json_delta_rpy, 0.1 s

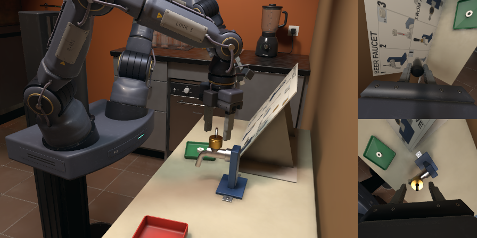R 495 -56 159, -1 0 -100, 91 -42 -1, 60. L 419 296 252, 50 14 -86, -82 -24 -52, 30. Base. Camera 753 -802 491, -42 83 -36, 89 46 3

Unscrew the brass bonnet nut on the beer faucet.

{"right": {"position": {"x": 0.0, "y": -0.2, "z": -7.4}, "rotation": {"roll": -0.2, "pitch": -0.1, "yaw": 1.0}}, "left": {"position": {"x": -0.5, "y": 0.9, "z": -0.1}, "grip": 0.20}}
